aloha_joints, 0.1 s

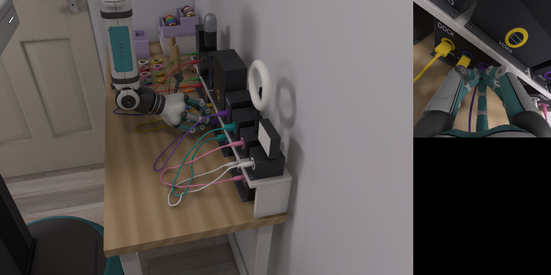R joints -1 74 108 1 -65 108, 658 4 67, 89 0 -46, -15 -95 -28, 8, tips 0 -12 145, 11 -4 143, 6 9 144, -8 11 145, -13 -5 145. Torso joints 820. Base. Camera 470 -896 682, 16 78 -60, 97 -22 -2
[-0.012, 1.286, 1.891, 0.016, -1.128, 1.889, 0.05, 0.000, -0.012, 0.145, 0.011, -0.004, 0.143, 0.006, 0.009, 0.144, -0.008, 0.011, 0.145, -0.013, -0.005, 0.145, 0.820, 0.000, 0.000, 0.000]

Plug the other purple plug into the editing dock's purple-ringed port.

[-0.012, 1.318, 1.856, 0.016, -1.191, 1.889, 0.00, 0.000, -0.011, 0.145, 0.009, -0.003, 0.143, 0.005, 0.006, 0.142, -0.005, 0.007, 0.142, -0.009, -0.003, 0.142, 0.820, 0.000, 0.000, 0.000]
